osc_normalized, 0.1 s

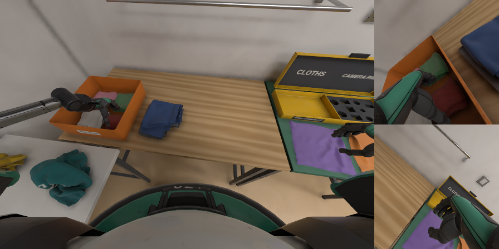R 265 -506 198, 25 0 -97, 97 -1 25, 35, tips 15 22 124, 21 72 126, 4 72 125, -12 72 122, -28 74 109. L 468 370 72, -9 1 -100, -99 6 9, 96, tips 15 9 124, 21 -102 125, 4 -102 125, -12 -103 122, -28 -101 104. Base. Head 0 54. Camera 93 0 573, 54 0 -84, 0 -100 0

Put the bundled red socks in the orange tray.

[0.000, 0.000, 0.000, 0.000, 0.000, 0.000, 0.27, 0.000, 0.000, 0.000, 0.000, 0.000, 0.000, 0.000, 0.000, 0.000, 0.000, 0.000, 0.000, 0.000, 0.000, 0.000, -0.002, -0.003, 0.038, 0.001, -0.011, 0.006, -1.00, 0.000, 0.000, 0.000, 0.000, 0.000, 0.000, 0.000, 0.000, 0.000, 0.000, 0.000, 0.000, 0.000, 0.000, 0.000, 0.000, 0.000, 0.000, 0.000, 0.000]
